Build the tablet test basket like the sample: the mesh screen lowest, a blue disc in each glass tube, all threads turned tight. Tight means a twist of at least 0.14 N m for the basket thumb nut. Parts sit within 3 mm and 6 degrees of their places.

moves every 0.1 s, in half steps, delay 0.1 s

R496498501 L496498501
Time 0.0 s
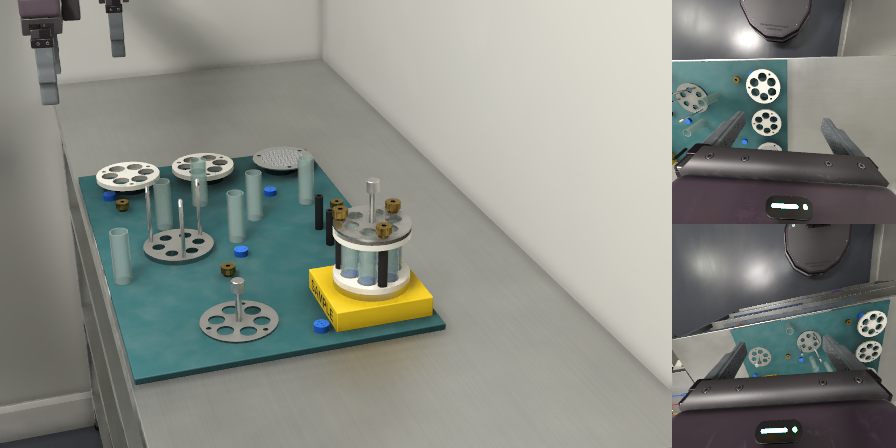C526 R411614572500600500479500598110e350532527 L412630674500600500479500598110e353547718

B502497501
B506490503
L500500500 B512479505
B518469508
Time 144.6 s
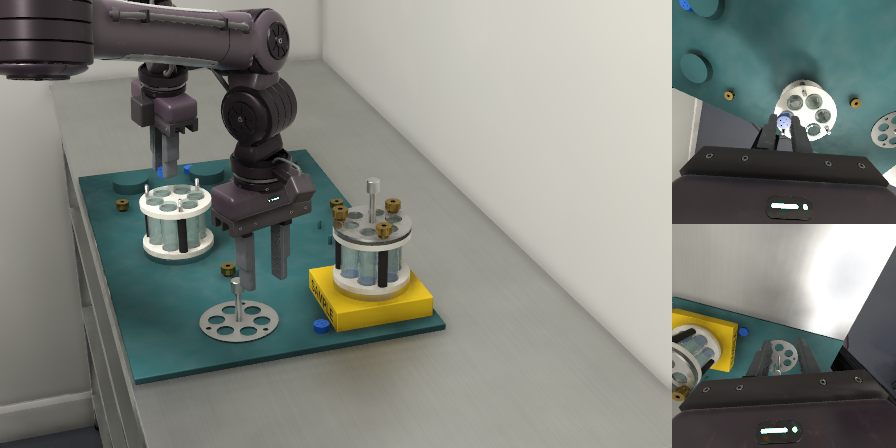C526 R480660529500600500422500438035e434565475 L442659605493599508561511422019e411558654

L531506457503500501500
L516514479
L503516497
L498510505
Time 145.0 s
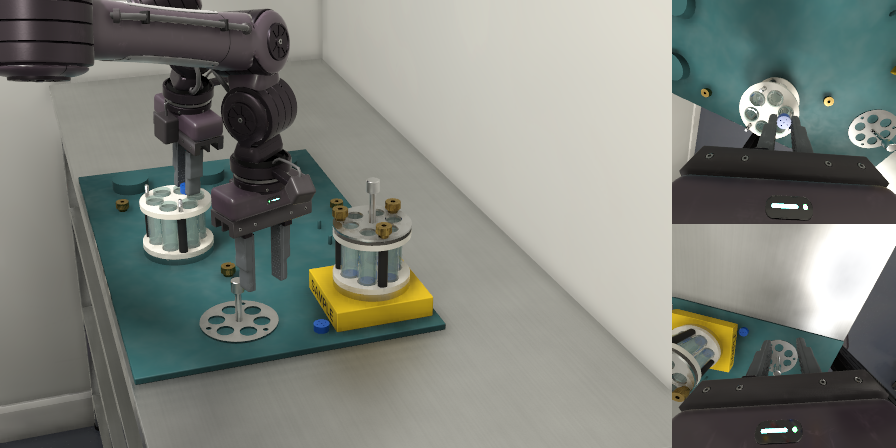C526 R479660528500600500422500438035e434565475 L448662597492599510561513422019e414560646

hold
L496500501
hold
hold
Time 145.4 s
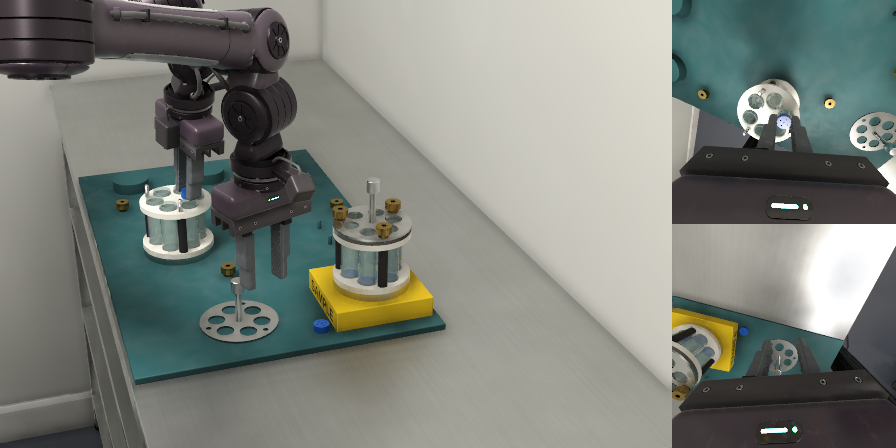C526 R479660529500600500422500438035e434565475 L448663598492599509561512422019e414561646

hold
hold
L495498504
hold
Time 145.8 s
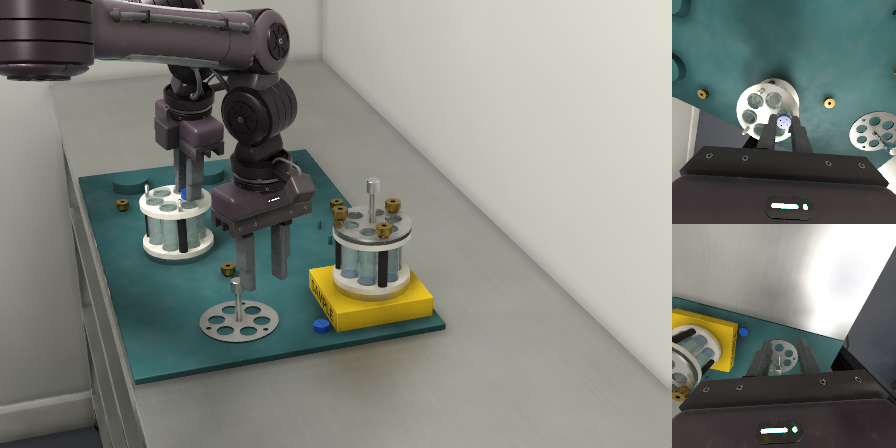C526 R479660529500600500422500438035e434565475 L448663597492599510561512422019e414561646

hold
hold
L498504501
L498510501
L497510503
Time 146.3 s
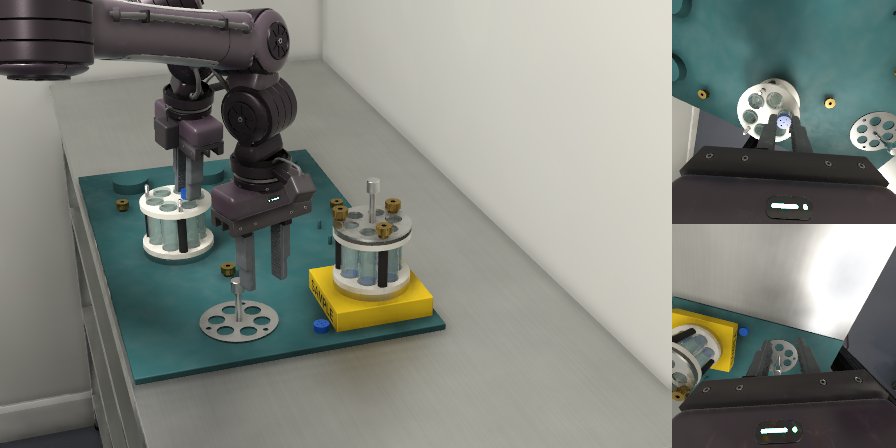C526 R479660529500600500422500438035e434565475 L448663598492599510561512422019e415561646

L497506503499500498500
L498502501
L499500498497500497500
L497502499488500492500
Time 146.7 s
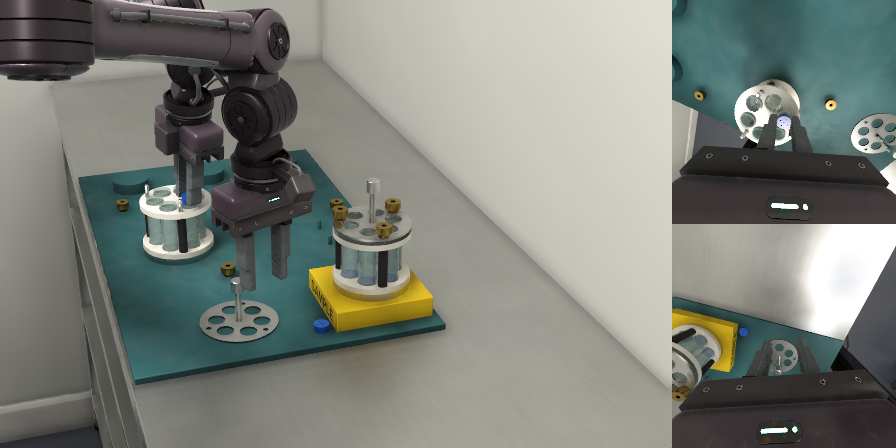C526 R479660529500600500422500438035e434565475 L448665598493599509561511422019e415562647

L496502501482500485500
L497500503488500490500
hold
hold
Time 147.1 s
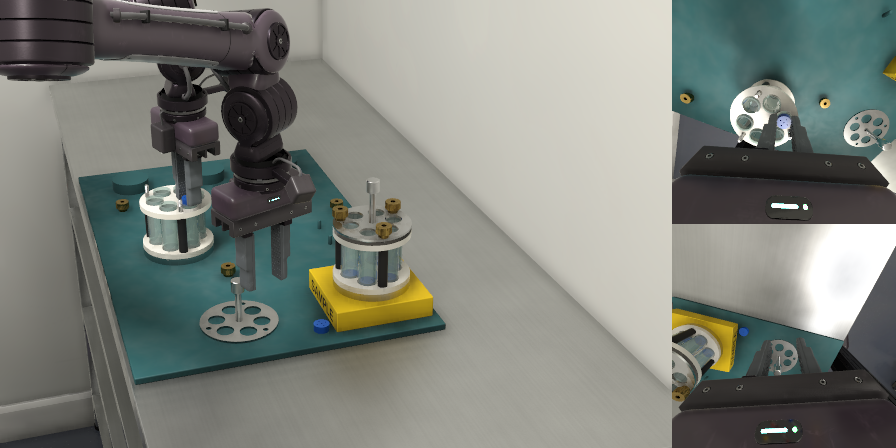C526 R479660529500600500422500438035e434565475 L448665598500600500562500421019e413562654

L497500499500500500500
hold
L496500501500500500510
L495498504
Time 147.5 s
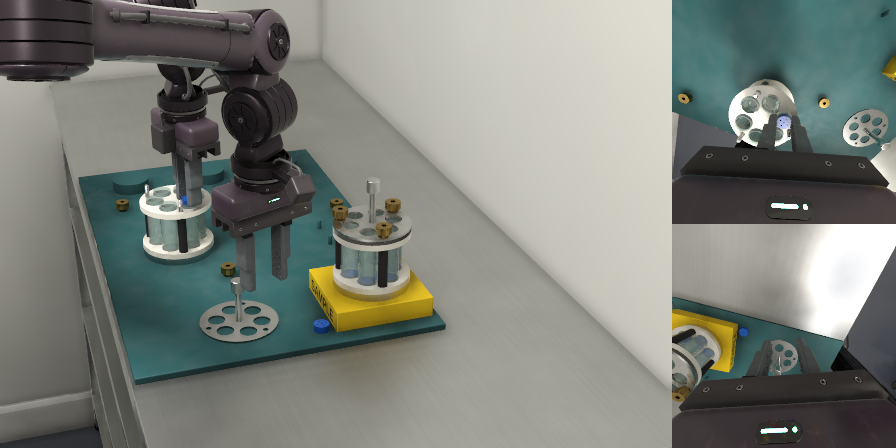C526 R479660528500600500422500438035e434565475 L449665597500600500562500421019e413563654

hold
hold
L498496501500500500504
L500482504
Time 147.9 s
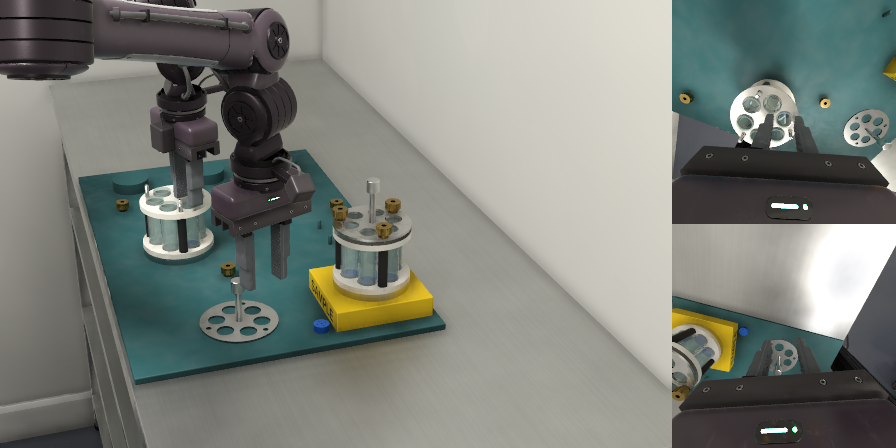C526 R479660529500600500422500438035e434565475 L448665598500600500562500421029e413562654

L506468515
L519472546
L534484579
L542496595
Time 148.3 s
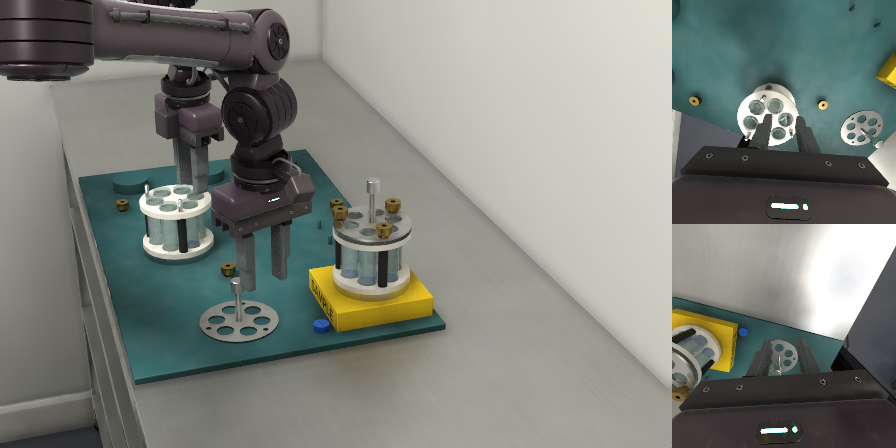C526 R479660528500600500422500438035e434565475 L451660602500600501562500421033e411560657

L545502599e484496532
L545508599e489502523
L544512597e492510520
L544522595e499518513
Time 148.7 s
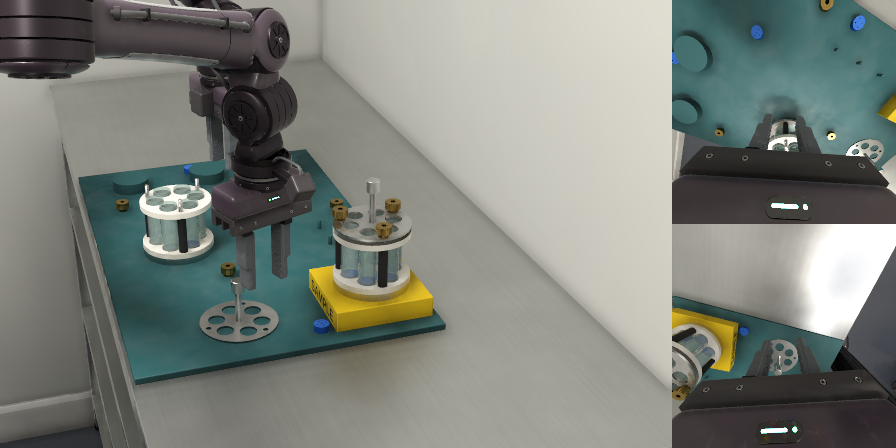C526 R479660529500600500422500438035e434565475 L461661624500600500562500421033e407559665

L543528593e505534513
L540542585499502498500e510548511
L532556576e513556506
L522560554e515560499
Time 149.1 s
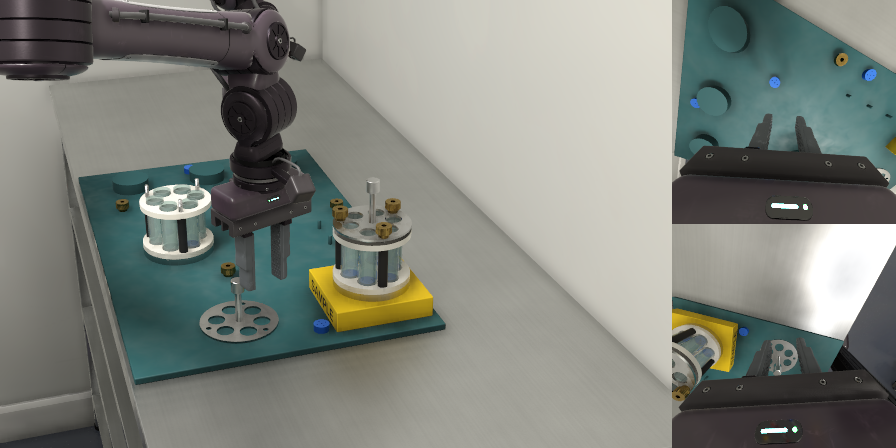C526 R479660529500600500422500438035e434565475 L471668643500600500561500421033e407566669

L511556530e514552493
L503540514e513538489
L500524504
L496512501
